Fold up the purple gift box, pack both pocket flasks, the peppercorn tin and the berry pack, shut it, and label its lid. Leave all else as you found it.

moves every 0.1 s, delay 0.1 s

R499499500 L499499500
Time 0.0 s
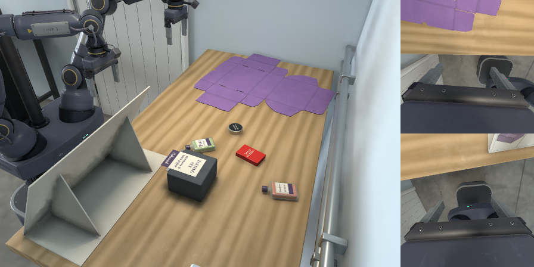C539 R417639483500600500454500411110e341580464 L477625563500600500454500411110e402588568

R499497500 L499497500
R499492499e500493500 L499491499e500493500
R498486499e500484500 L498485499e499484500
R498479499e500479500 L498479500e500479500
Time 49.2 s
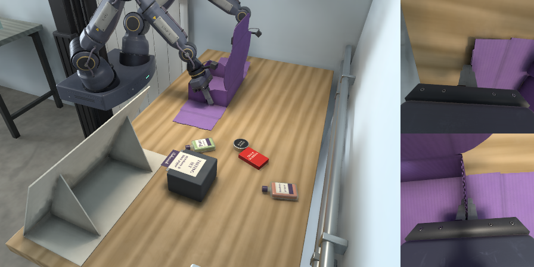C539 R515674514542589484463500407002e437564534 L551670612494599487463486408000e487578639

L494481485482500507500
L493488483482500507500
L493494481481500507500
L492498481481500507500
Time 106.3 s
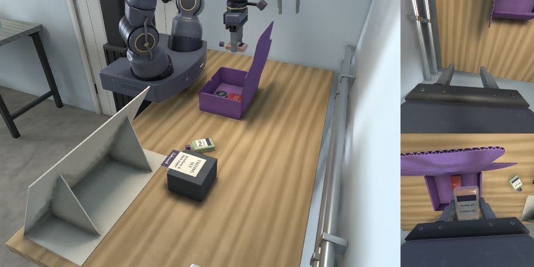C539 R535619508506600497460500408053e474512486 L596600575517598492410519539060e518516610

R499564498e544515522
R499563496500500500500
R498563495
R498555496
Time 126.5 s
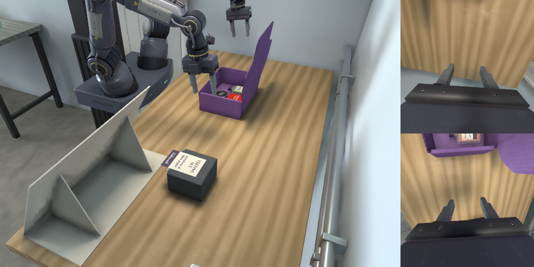C539 R506636471516598493590483460060e425554493 L552637607517598492410519539060e471549627

hold
L510492479
R502497499 L521484456500500501500
R516486493500500501500 L525482446501501502500e524508457
R531475488e530509500 L525483449
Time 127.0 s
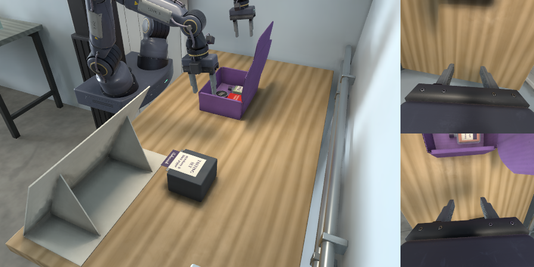C539 R508635470516599493590483460060e427555493 L558633594516598493409518539060e478551616

R540476486501500501500e541515499 L529484452
R545483486501500502500 L534487455500500501500
R547492490 L540493459
R547498500500500501500 L540497461500500501500
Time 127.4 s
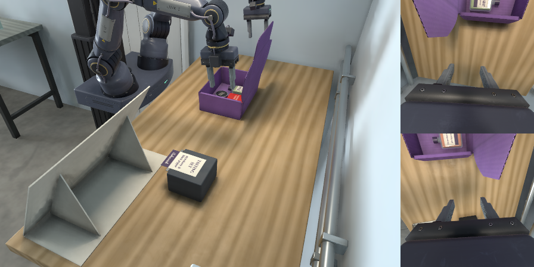C539 R526626464513599494591486460060e447564492 L571626573514599494409515539060e491561599

R538500520501500501500 L519499456500501501500
R525500536501500501460 L495500453500501501460
R506499530500500501460 L483499471500500500460
R491501514500500501460 L483501496501500501460
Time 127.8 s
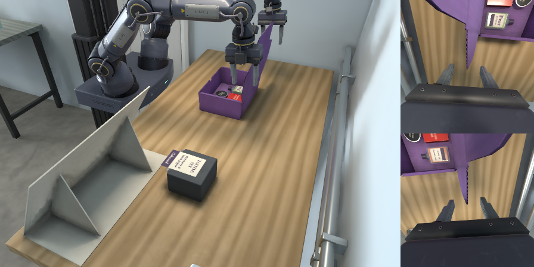C539 R541626473511599495591488460060e458569496 L577627554512599494410513540060e497568589

R485502507 L484501506501500502460
R486502506501500501460 L486501507500500502460
R491501504500500501460 L491501505500500501473
R496500502500500500471
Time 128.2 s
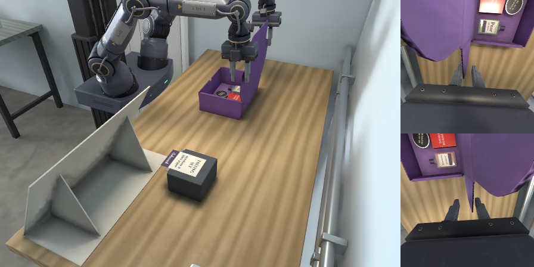C539 R536627476509599496591490460022e453566497 L571627556510599495409511540007e493565591

hold
hold
L499500501
R498500501500502500500 L498500501500497500500
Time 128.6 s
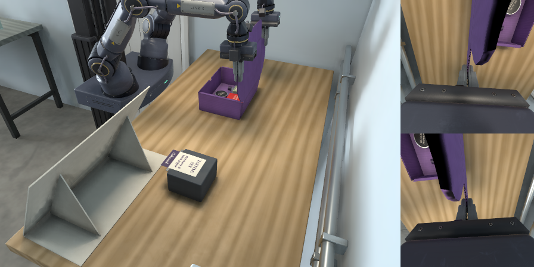C539 R535627477509599496591490460002e453566497 L571627556509599495409510540002e493565591

R492500504501515498500 L491501503498485500500e490494497
R485501509502530497500 L484502504497470500500
R483502513504540497500 L479503503496460500500
R486502516505543497500 L478502500495457502500
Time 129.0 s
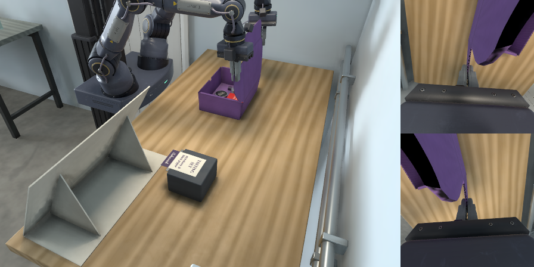C539 R531628479511599495574489433002e447561499 L566628557511599495401512510002e486560591

R489502519505545498500 L478502496495454503500
R492501521505545498500 L479502492495454503500e481496486
R495501522505546498500 L480502488495454503500e481499482
R498500522505545498500 L483501486495455503500
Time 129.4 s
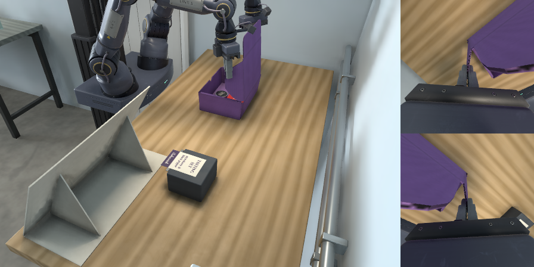C539 R527629489511599495505494400002e444557506 L556629554512599495423506437002e477558586

R502500522505544498500 L486501484495456503500
R504500520505542497500 L488501484495458501500
R498504515501527492500 L488505491494473496500
R490508508496509487500 L487509501493491489500
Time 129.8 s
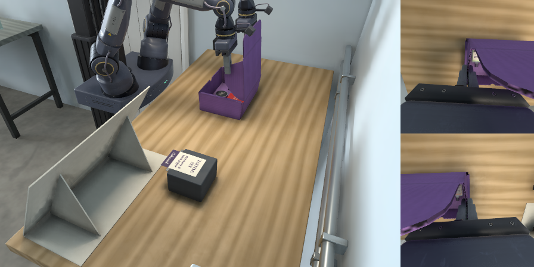C539 R528629496513599494453501412002e443555512 L551629548513599494466499406002e470557581

R485511506494502485500 L485512506493498485500e467485513
R485513505493500484500 L485513507493500484500e468487514
R486515505493500483500 L486516507492500483500e471489515
R486517505492501482516e477492514 L487517507492500483500
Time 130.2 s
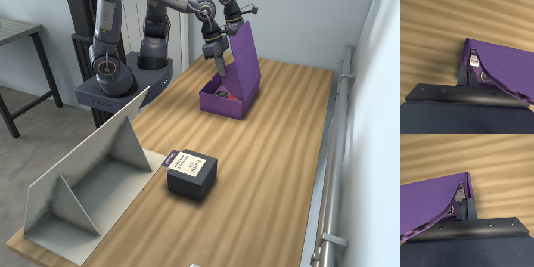C539 R522636499539590482451504413002e428549514 L545636550539590482468496405002e455551588

R487518505492501482500e484494525 L488519506492499482500
R489518505493500483500e494496537 L489518506493499484500
R494510504496500490500 L493510504496500491500
R497502502499500497500
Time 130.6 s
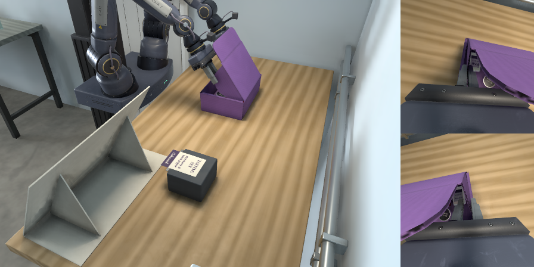C539 R518643501558577474453506412018e424547527 L540643552559577475467494406002e449549591

R499500500
hold
hold
L499500500499500500500
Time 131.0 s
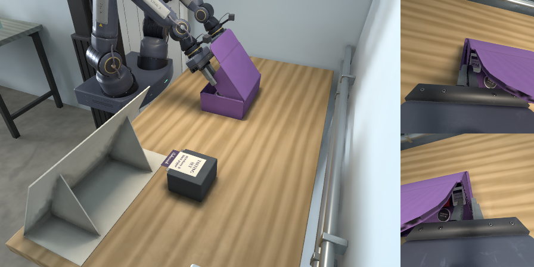C539 R518643501559577474452507412018e424547527 L540643553559577474467494406002e449549592

hold
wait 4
R500500501
hold
R499499501
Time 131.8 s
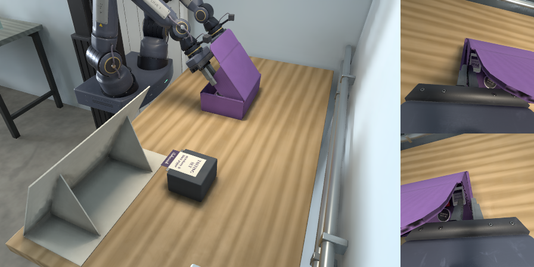C539 R518643501559577474452507412018e425547527 L540643553559576474467494406002e449549592

hold
hold
R487484505499499500504
R476470506499497501500
R476474493505495504500 L499500500
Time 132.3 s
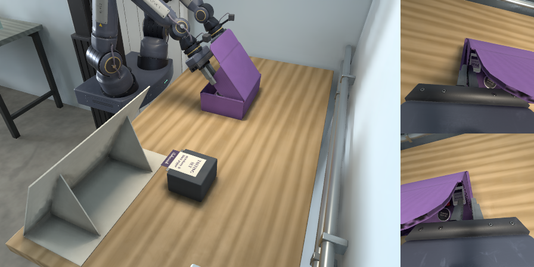C539 R514638503559577474454506412018e415545523 L540643553559576474467494406002e449549592

R482485475513495508500
R493486467517495510482
R509485473517494509500
R523484479517494509500
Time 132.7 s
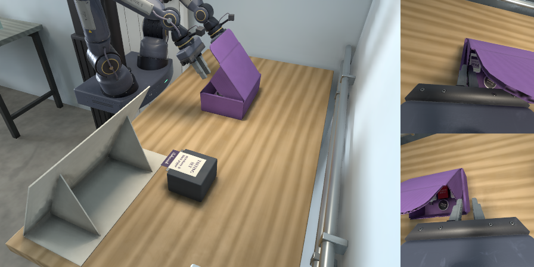C539 R509631492551586494459518411022e411548505 L540643552559576474467493406002e449549592

R535485486519493509500
R541488497520492510500e566516496
R539498514521493510500e565522495
R534507530519494509500
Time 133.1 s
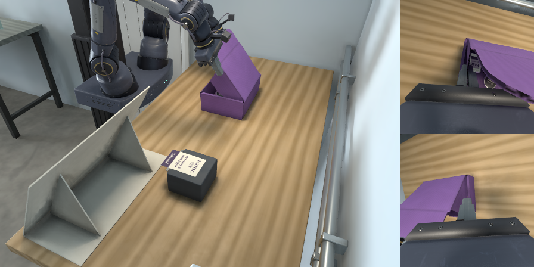C539 R525625488536590525464538415000e437554503 L540643552559576474467493406002e449549592

R528513539513496506500
R520516540507498503500
R506513526503499501500
R495509511 L499500500500500501515
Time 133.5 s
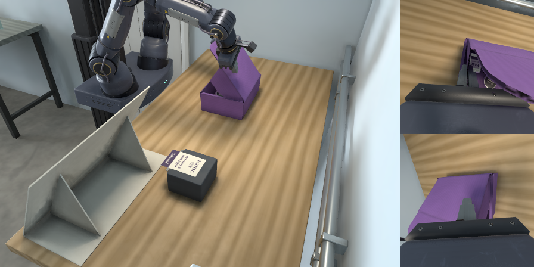C539 R536632503527586543465550421000e449560504 L540643552559576474467493406002e449549592

R494503503 L499500500500500501512
hold
R498501501
hold
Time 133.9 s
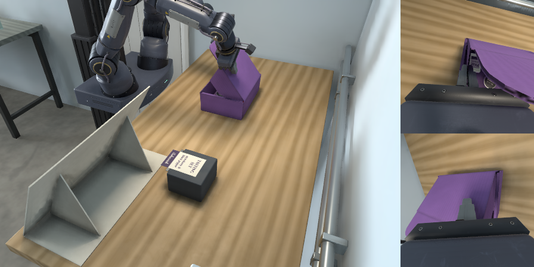C539 R535633505527586543465550421000e448559504 L540643552559576474467493406006e449549592

hold
L497495502500500500508
L487482507501502499500
L479472511501505497540
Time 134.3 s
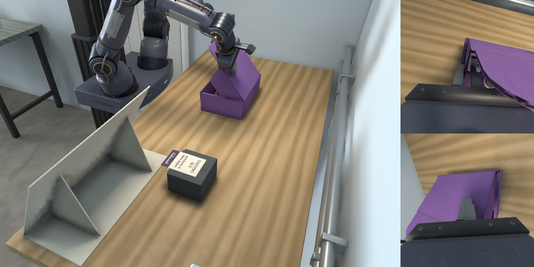C539 R535633505527586543465550421000e448559504 L539641553559577474467494406014e445548594

L486477512497514491540
L496488510493521487535
L501495508494518489500
L500496504496512492500
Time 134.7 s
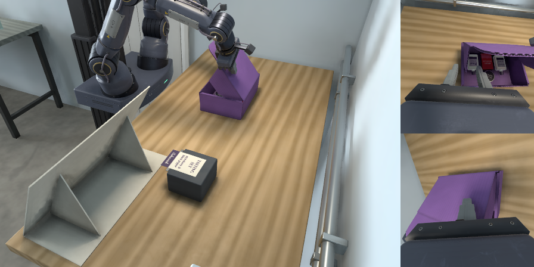C539 R534633505527586543465550421000e448559504 L535634558561567456446494416054e451545621

L498497502497508494500
L498497503497507495500
L499497503497508495500
L500497503497508495500
